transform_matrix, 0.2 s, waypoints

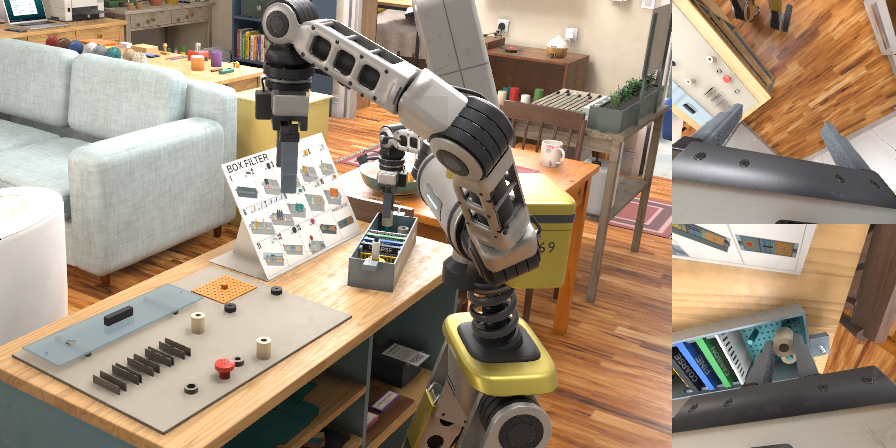R 41 -736 95, 0 0 -100, -36 -93 0, 27. L 392 242 512, 0 0 -100, 0 100 0, 110. Base. Camera 479 1409 878, -13 -93 -35, -99 12 5
right matrix: 0.933 -0.360 -0.002 0.041 -0.360 -0.933 0.001 -0.736 -0.002 0.000 -1.000 0.095; gripper: 0.027
left matrix: -1.000 0.005 0.001 0.392 0.005 1.000 0.002 0.242 -0.001 0.002 -1.000 0.512; gripper: 0.110
base: 0.000 0.000 0.000

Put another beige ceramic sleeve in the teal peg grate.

right matrix: 0.933 -0.360 -0.002 0.041 -0.360 -0.933 0.001 -0.736 -0.002 0.000 -1.000 0.091; gripper: 0.000
